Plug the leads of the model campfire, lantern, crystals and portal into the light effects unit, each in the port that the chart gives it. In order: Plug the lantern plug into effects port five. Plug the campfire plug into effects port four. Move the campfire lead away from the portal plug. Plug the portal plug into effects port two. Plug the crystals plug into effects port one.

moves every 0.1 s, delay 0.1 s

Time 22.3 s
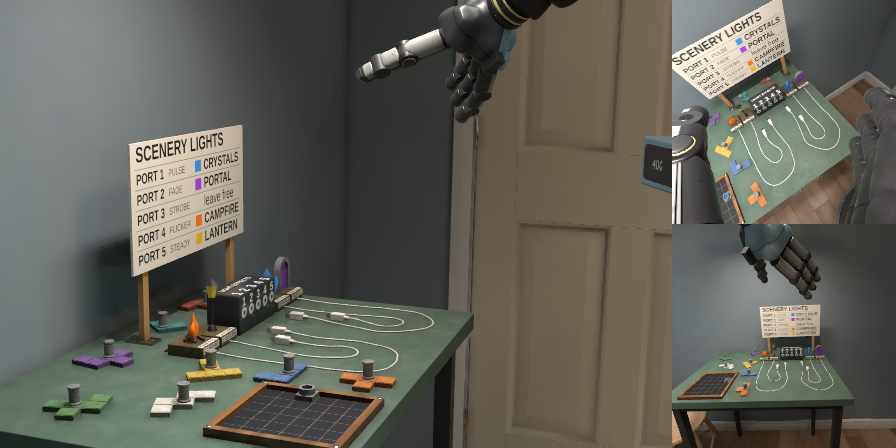C511 R527518610442557557578521558152t500408676i530590678m500590678r470590678e633390605

hold
Ri500503499r500503499
Ri500513494r500513494
Ri500520490r500520490
Ri500528482r500528482
Ri500522485r500522485
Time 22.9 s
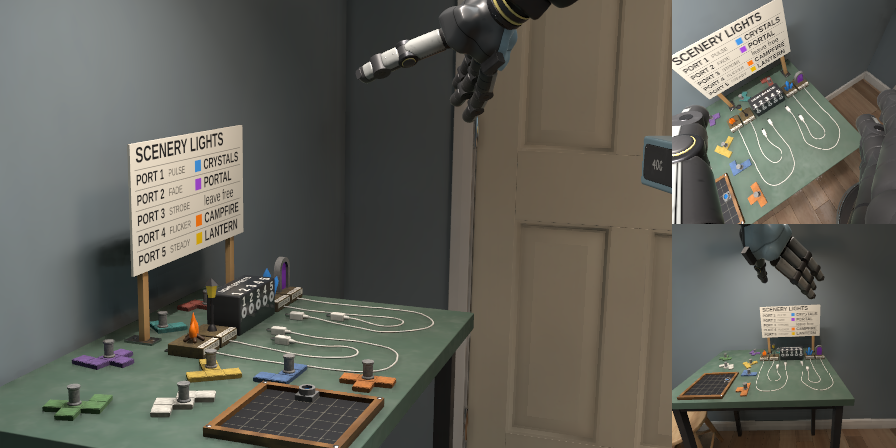C511 R527518610442557557578521558152t500408676i530609669m500590678r470609669e633390605

Ri500515489r500515489
Ri500507494r500507494
hold
hold
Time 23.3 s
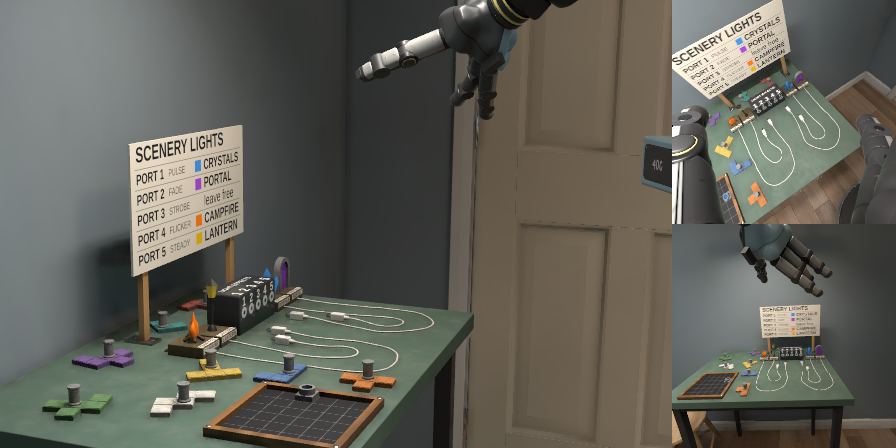C511 R527518610442557557578521558152t500407676i530623659m500590678r470623659e633390605

R499505501500499499500t500504500m500497500
R498513502501496498500t500507500m500493500
R497519504502494498500t500510500m500490500
R497521504502494498500t500511500m500490500
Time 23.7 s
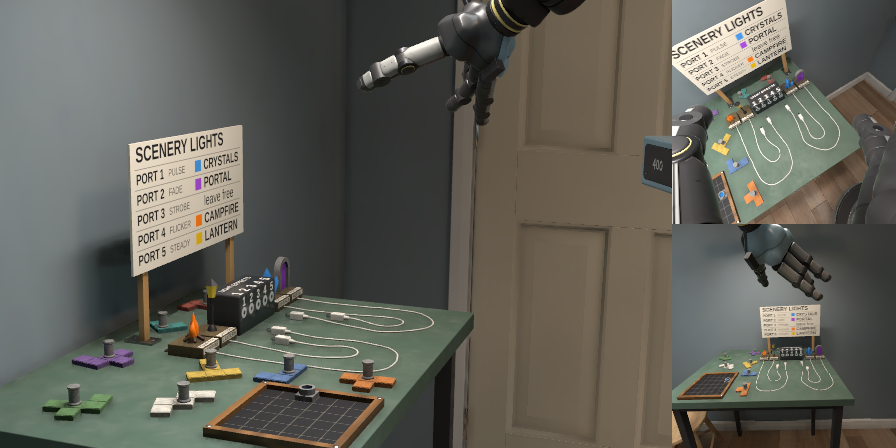C511 R526522610440558556576519562149t500413676i530621661m500585679r470621661e632390605

R497521504501494498500t500510499m500490499
R497521503501494498500t500508499m500490499
R497521504502494498500t500506499m500489499
R497521504502494497500t500506500m500489500
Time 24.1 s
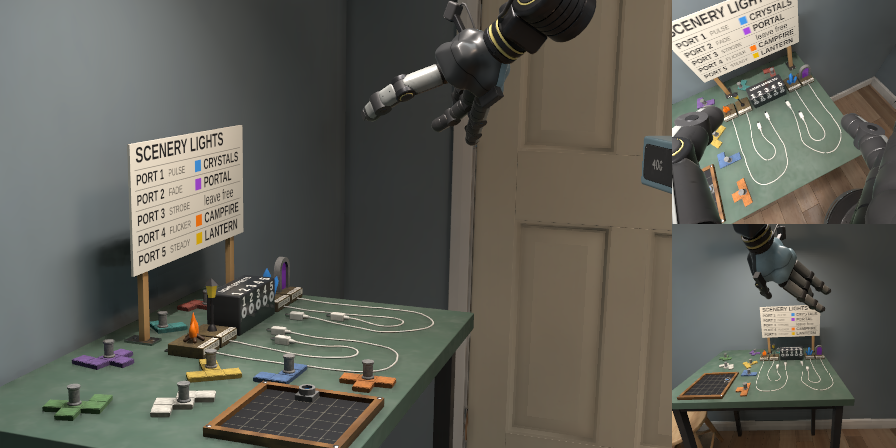C511 R525532612437558551570515569122t500425676i530620661m500570678r470620661e623393600

R497521504501494497500t500507500m500489500
R497521504501494498500t500508500m500489500
R497521504501494498500t500508500m500489500
R497521503502494497500t500509500m500494500
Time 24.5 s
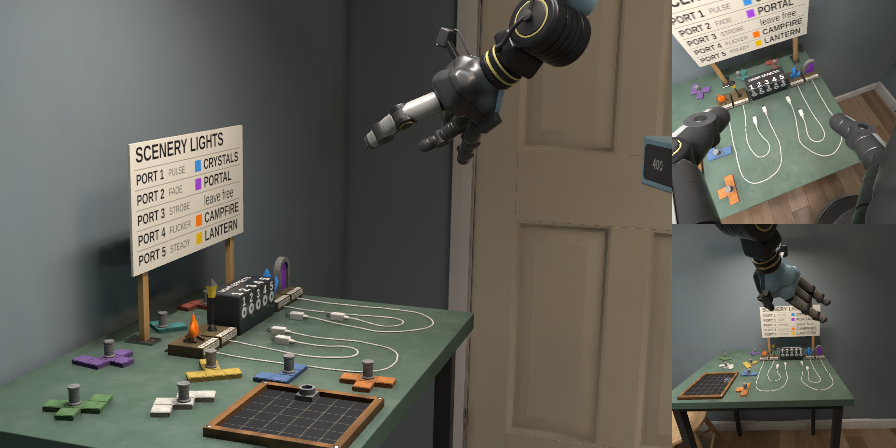C511 R523542614435560547564511576101t500432676i530620661m500557678r470620661e614395597

R497521504502493497500t500509500m500494500
R497521504501493498500t500509500
R497521504501494498500t500509500
R497520504502494498500t500501500m500494500
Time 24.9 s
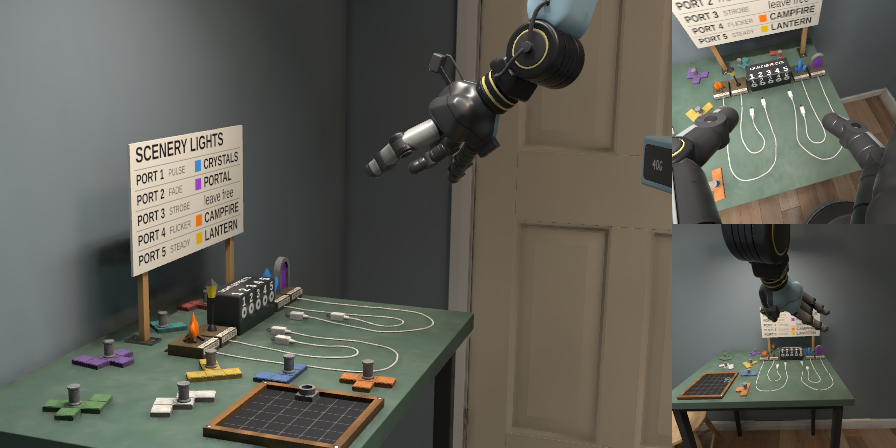C511 R522551615433561542557506582086t500442676i530620661m500551678r470620661e605399595

R497520504502494498500t500510500i500501499m500479498r500501499
R497521504501494497500t500499500i500504496m500500501r500504496
R497521504501494497500t500503500
R497521504501494498500t500501500i500505496m500511501r500505496
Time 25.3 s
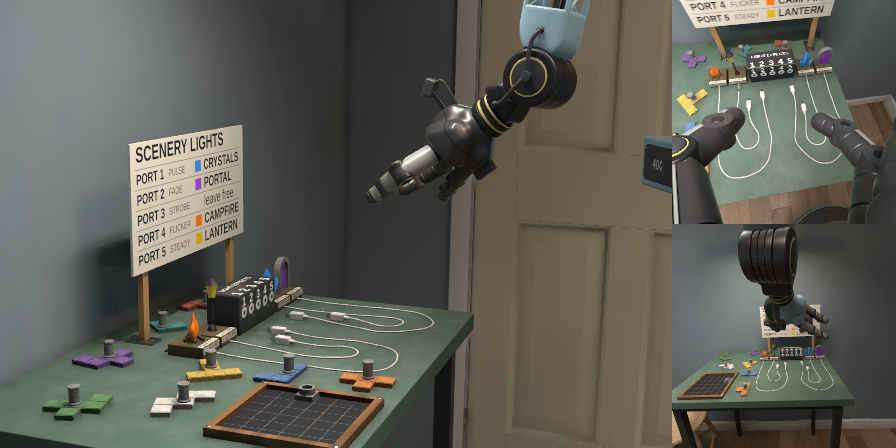C511 R520560617432562538550502587077t500445676i530620661m500545678r470620661e595405594

R497521504502494498500
R496521504502494497500i500505496r500505496
R496521504501494497500
R497521504501494498500
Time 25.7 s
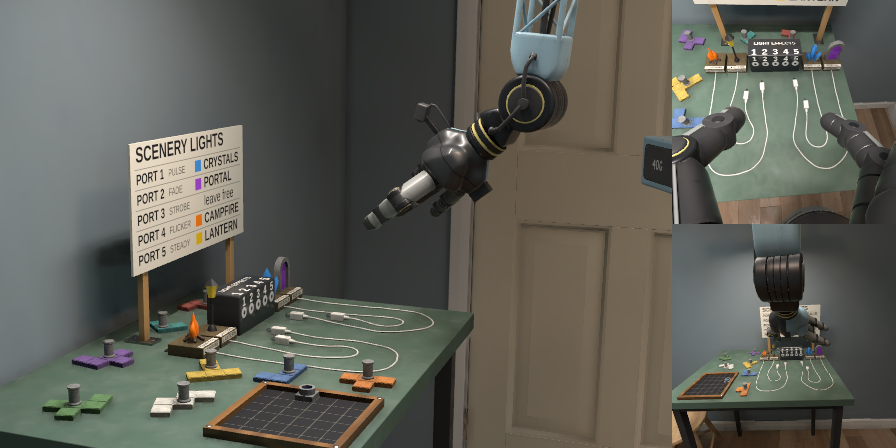C511 R518570618431564533542498591080t500447676i530624658m500550678r470624658e584411594

R497520503501494498500
R497518503501494498500i500502498r500502498
R499512503501496499500
R500505502
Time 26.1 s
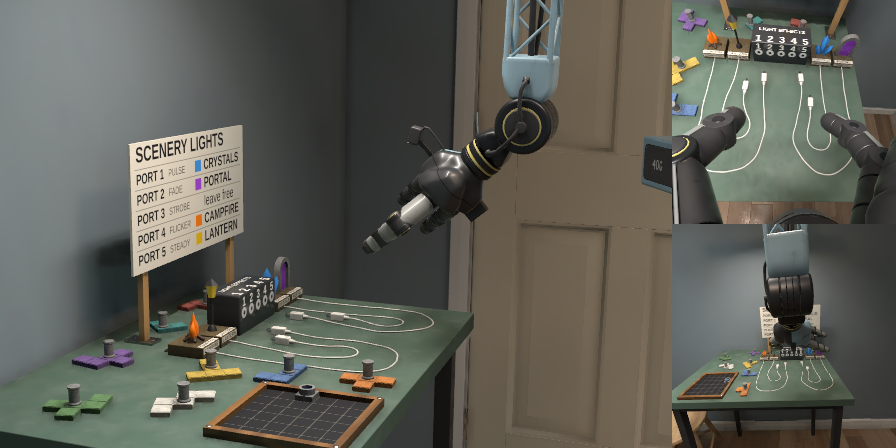C511 R517577619430565529535495594080t500447676i530623659m500550678r470623659e577416595

hold
hold
R499501500500500499500i500502498r500502498
R493505498499500497500t500504500m500496500
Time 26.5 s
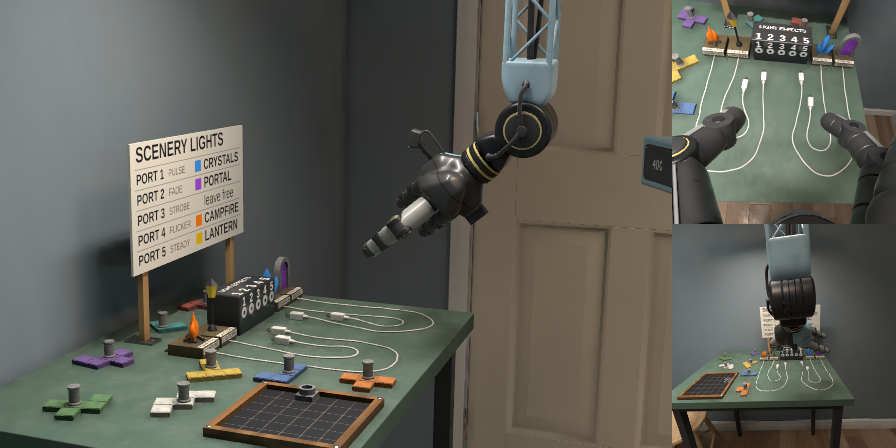C511 R517578620430565529534495594080t500447676i530623659m500550678r470623659e576417595

R487509496498501494500t500507496m500493494
R483513496497501492500t500510491m500490489
R483514495497501492500t500511486m500489485
R482514495497501492500t500511485m500490487
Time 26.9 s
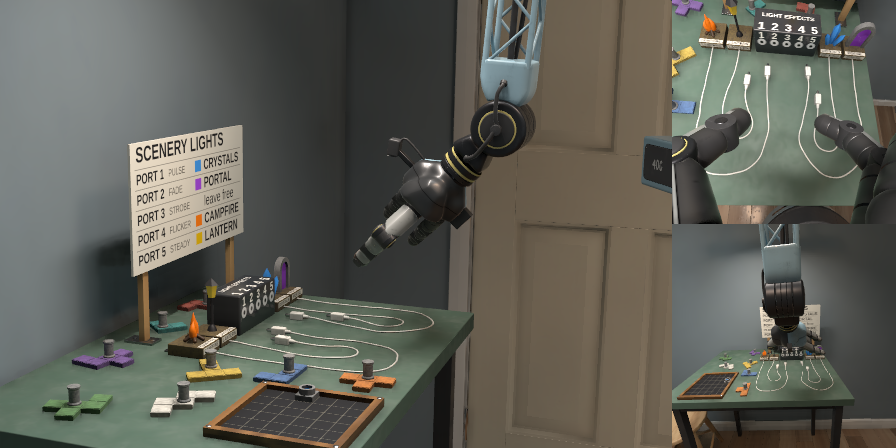C511 R512582618437572528535494594062t500455671i530622659m500541670r470622659e575418595

R482514495497501491500t500511489m500490492
R482514495497502491500m500490497
R482514495496502491500m500494499
R481514495496501492500t500502500m500495500
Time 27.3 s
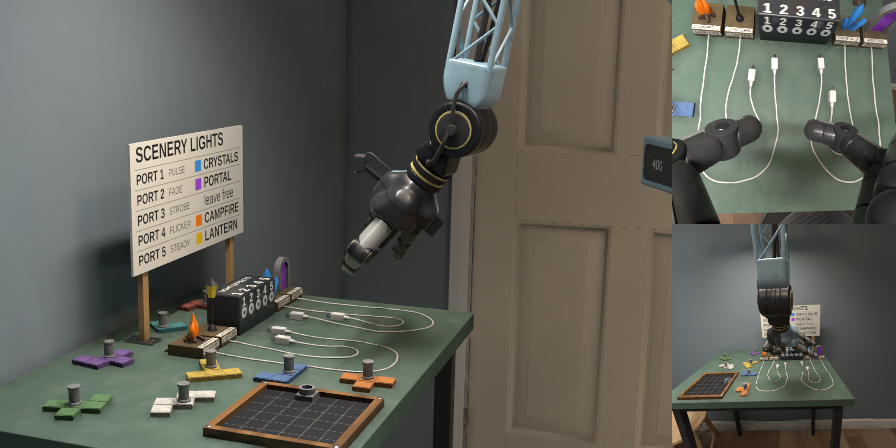C511 R503590615449582526537494593036t500468657i530622659m500527660r470622659e571422592

R481515496497501492500t500503501m500495500
R482515495497501491500t500505502m500495500
R482514494497501491500t500506501
R482514495497501492500
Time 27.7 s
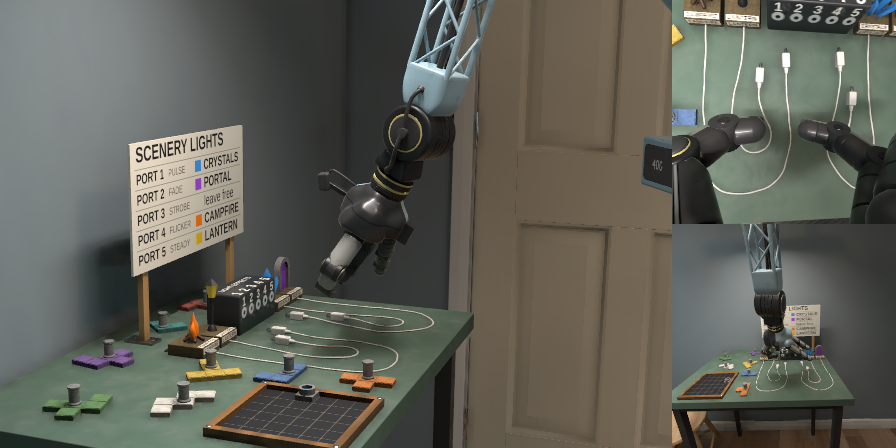C511 R496596613459588523537494593028t500471658i530622659m500523660r470622659e567427587

R481515495497501492500t500504500
R481515495497501492500t500500499i500502498m500497499r500502498
R482514494497502492500t500503498i500499500m500491496r500499500
R484512496497501493500t500501500i500503497m500501500r500503497
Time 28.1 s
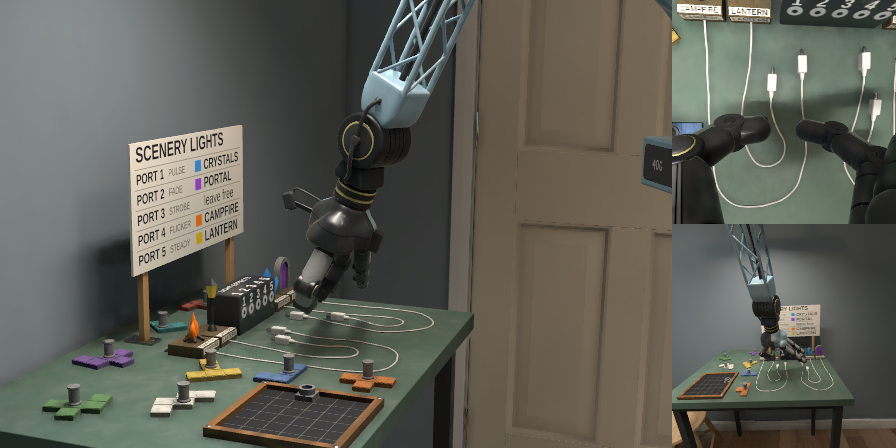C511 R488603611471594519539493592022t500475658i530622660m500521660r470622660e563437573

R487510496498501494500i500505496m500503501r500505496
R492506499i500503497m500505502r500503497
R498502499500500499500i500505496r500505496
Ri500502498r500502498
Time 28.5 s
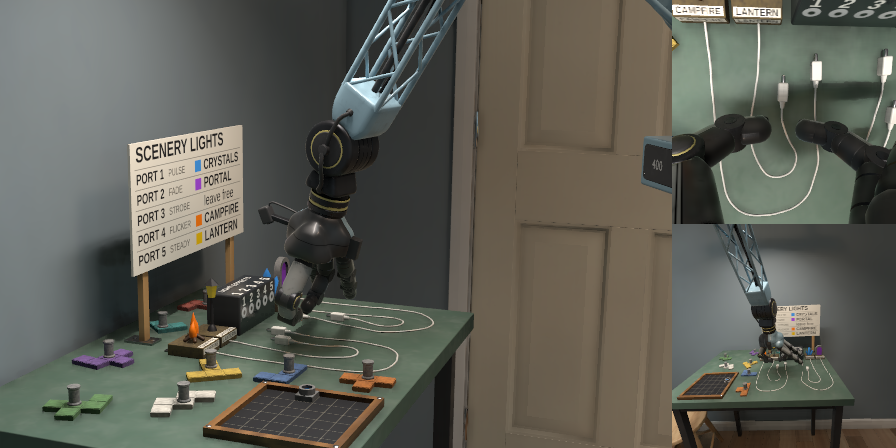C511 R484606609478596517539492592022t500476658i530623659m500521660r470623659e560447565

hold
R499502500
R495507504
R490512508
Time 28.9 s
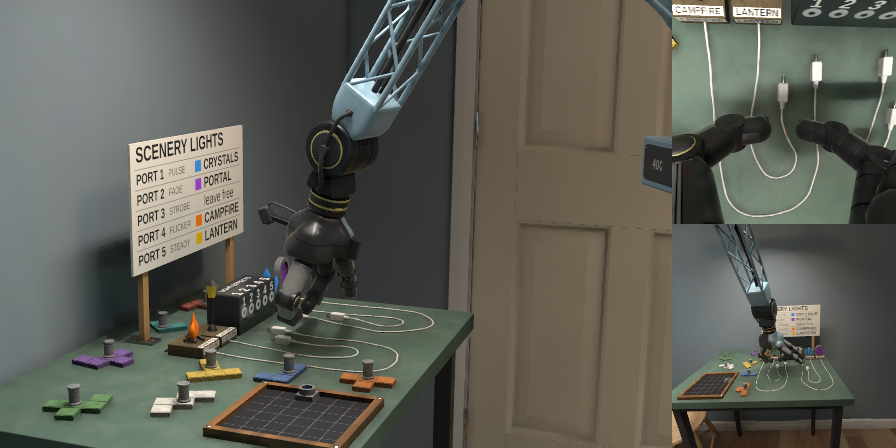C511 R483608610478596517539493592022t500476658i530625657m500522660r470625657e559448566

R488517509
R489518508499499501500
R494516505
R497512503
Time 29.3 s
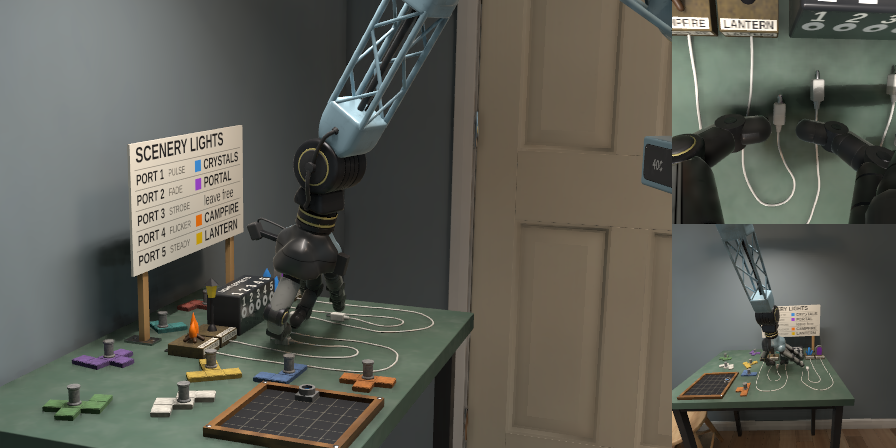C511 R478615614477596517539493592022t500476658i530625657m500522660r470625657e553454570

R499510500
R500508500
R500505501
hold
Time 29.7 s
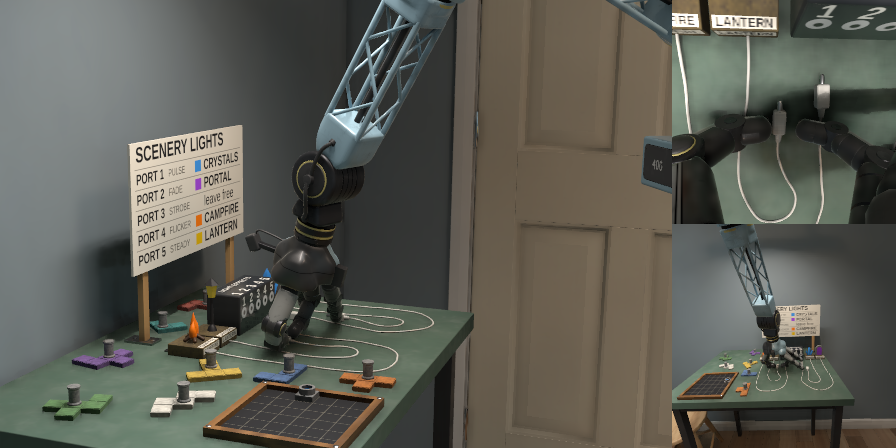C511 R478618613477596516539494592022t500476657i530625657m500522660r470625657e551456572

hold
R501504500
R501506500
hold
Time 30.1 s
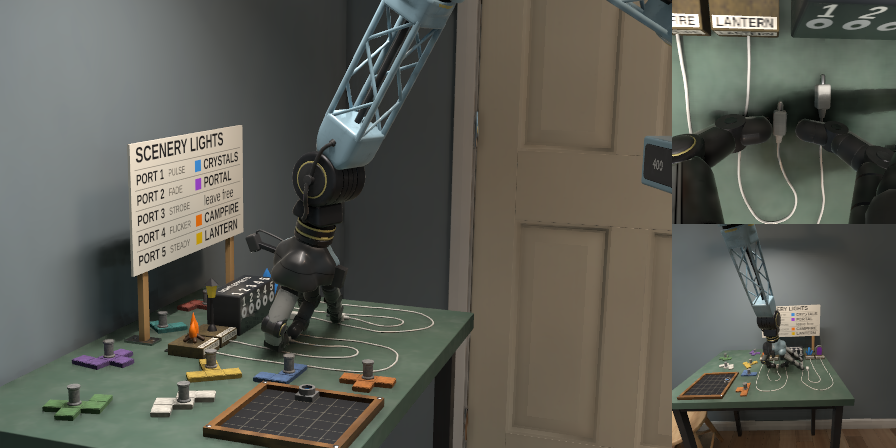C511 R478619613476596516539494592021t500477656i530625657m500522660r470625657e551456573

R501505501t500499502
Rt500499503
hold
Rm500499500
Rt500503502m500495500
hold
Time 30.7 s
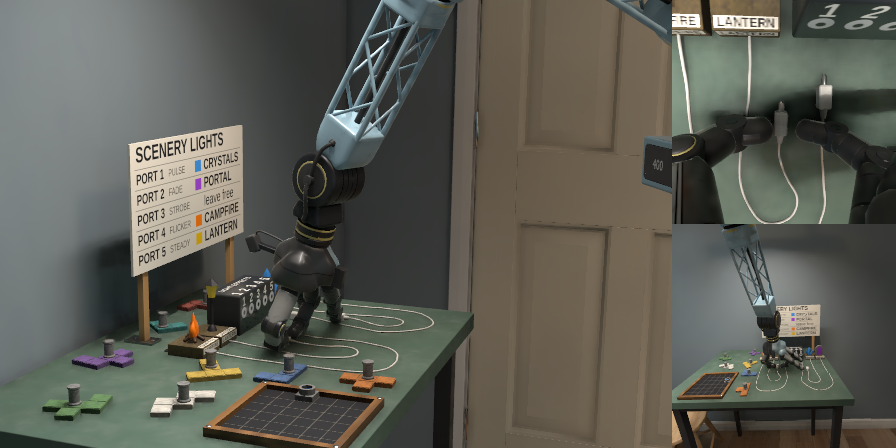C511 R478619613476596516539495592020t500477656i530625657m500521660r470625657e551456573

Rm500495500
Rt500503501m500495500
Rm500495500
Rm500495500
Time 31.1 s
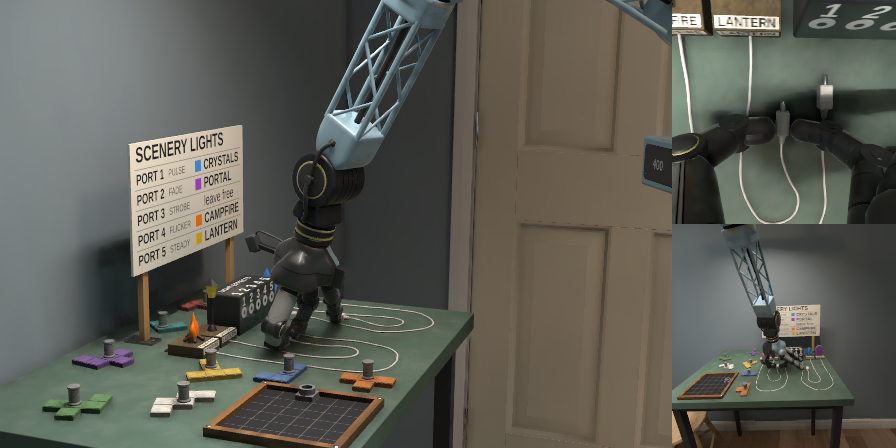C511 R478619613477596516539495592011t500480656i530625657m500515660r470625657e551456573

Rt500500501i500499501m500496498r500499501
Rt500507497i500494505m500486492r500494505
Rt500514493i500493506m500476484r500493506
R501503502t500516492i500492506m500474482r500493506
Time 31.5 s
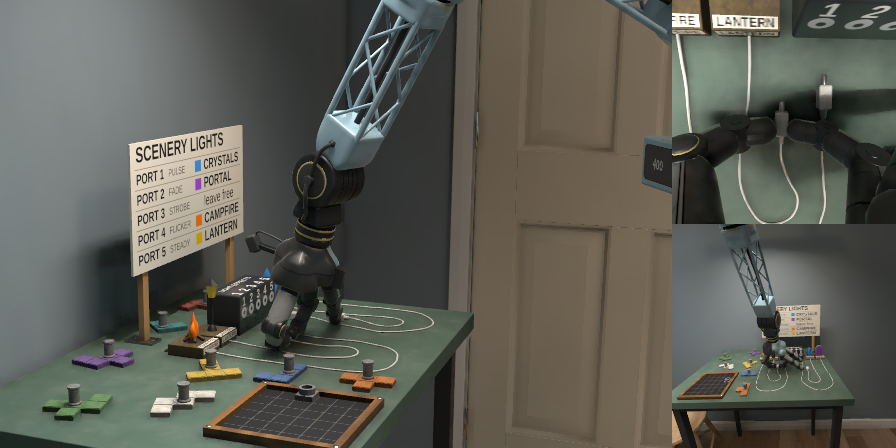C511 R478619613477596516539494592007t500481655i530620661m500512659r470622659e551456573

R502495503i500492506m500475483r500492506
R502487504t500516492i500492506r500492506
R502479507501500500500t500515493i500492505m500476484r500492506
R503477513502500499500t500512495i500492505m500480488r500492505
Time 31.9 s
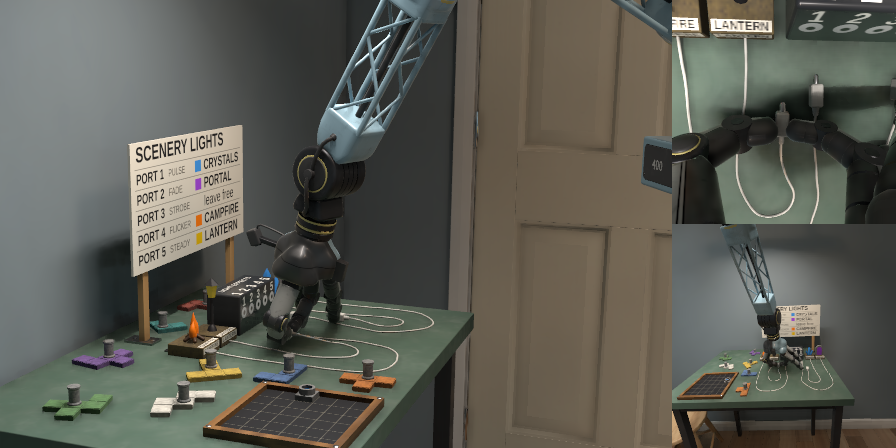C511 R479614615477596517539493592006t500482656i530611668m500512659r470614666e553453571

R505483522506499497500t500508497i500492505m500485492r500492505
R508491532510498496500t500507497i500492505m500487493r500492505
R511498537512498495500t500508496i500492505m500484491r500492505
R512500539513498495500t500510495i500492504m500481489r500492505
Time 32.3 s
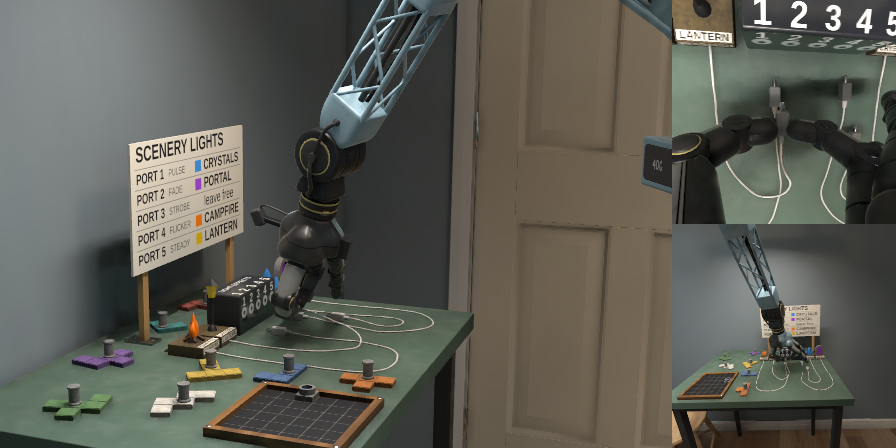C511 R481609626481595526536482591007t500482657i530603673m500512660r470605671e555453567

R511502538513498495500t500512494i500495502m500479487r500492504
R510502536512499495500t500514493m500477485r500495502
R508502528510499496500t500515491i500497501m500474482
R506501520507499497500t500516491i500498501m500473481r500497501
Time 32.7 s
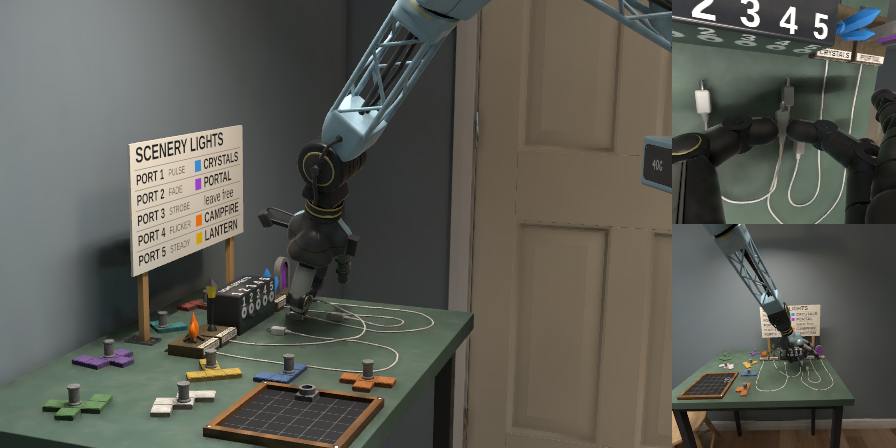C511 R486609643487590541532464588006t500482656i530596676m500512660r470597675e554463559

R504500510
R501500503502500500500t500513493i500498501m500477485r500497501
Rt500510495i500495502m500482489r500494502
R500501499t500507497m500487493r500495502
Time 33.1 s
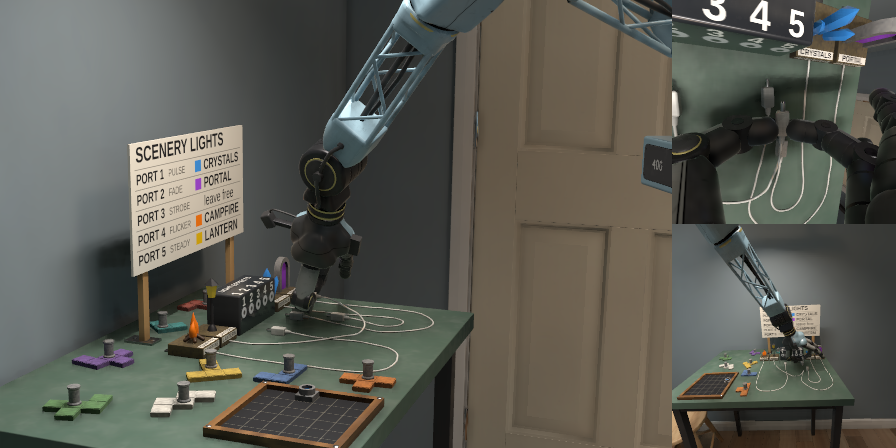C511 R487609646488588546531460586006t500482656i530594677m500512660r470594676e554468556

Ri500499500r500499501
Ri500502499r500502500
hold
R495501502i500502499r500502499
R487503504500501500500
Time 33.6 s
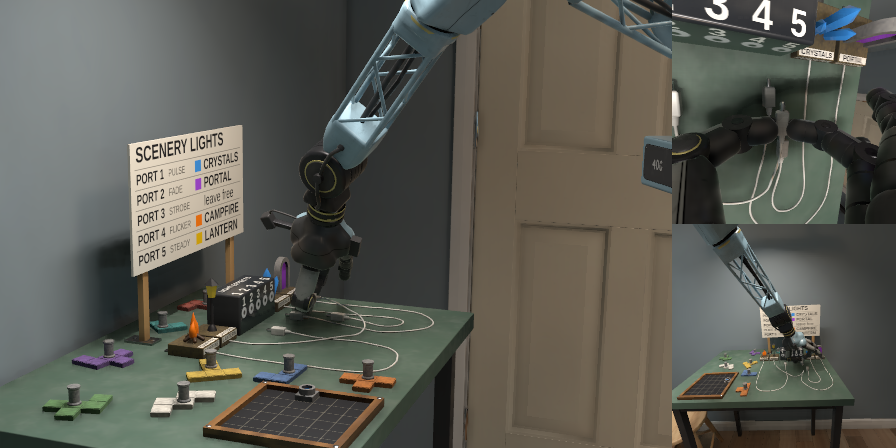C511 R487610646488588546531459586007t500482657i530592677m500512660r470593677e554469555

R482504506500502500500
R482503506
R484502505
R486500504500500501500
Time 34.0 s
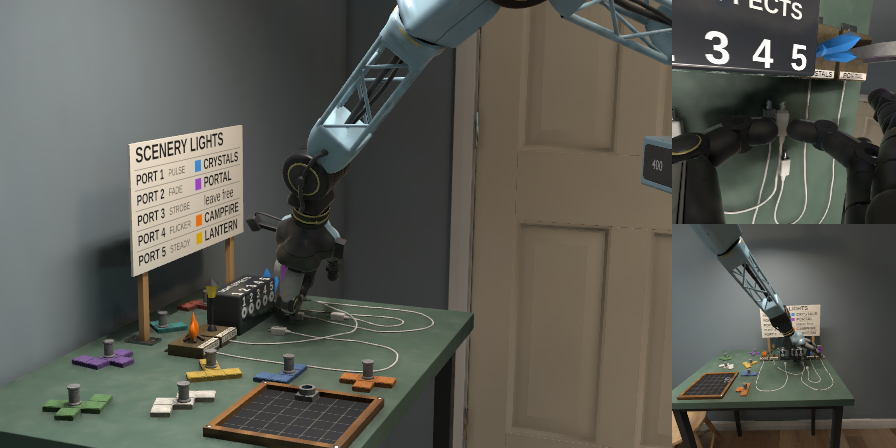C511 R480611649489588546532459585007t500482657i530593677m500512660r470594677e550475557

R490500504
R493500504
R495500503
R495500501
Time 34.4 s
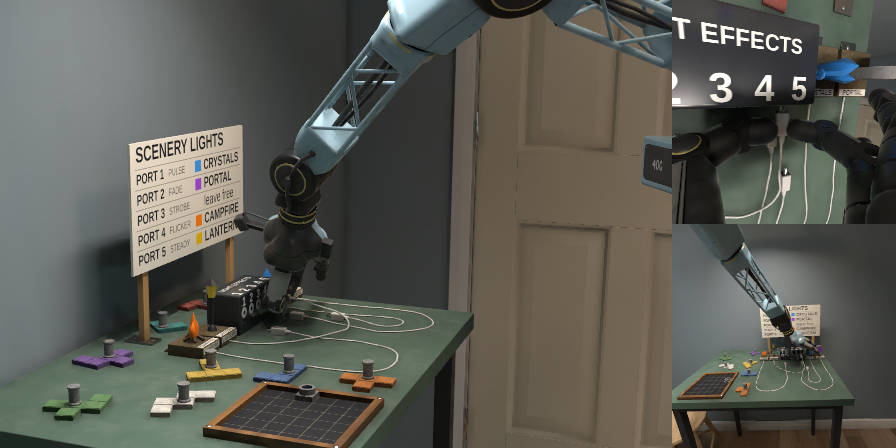C511 R476611650488588546533459585007t500482657i530593677m500512660r470594677e549477558

R494500502t500508496i500501500m500485491r500501500
R494500503t500510495m500483489
R493500503t500511494m500480487
R492501504t500513493m500478486
